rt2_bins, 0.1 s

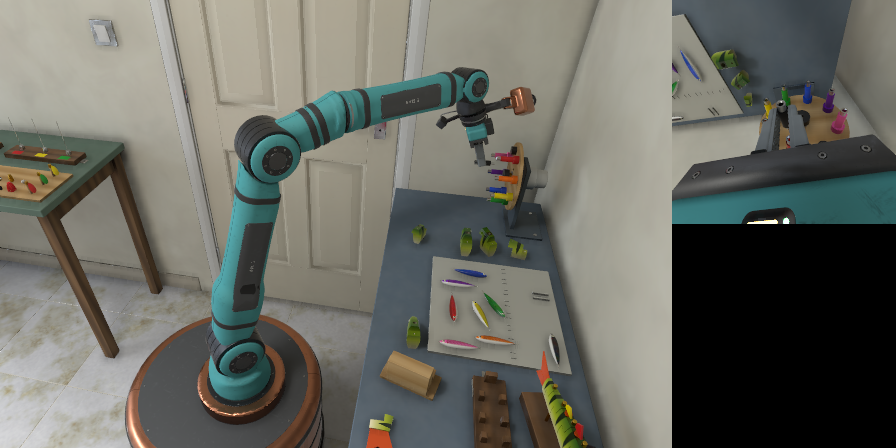R 663 464 229, 33 2 -94, -11 99 -2, 13. Base. Camera 518 -733 875, -18 77 -61, 97 22 0

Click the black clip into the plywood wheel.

0 135 137 130 129 127 124 255 128 128 128
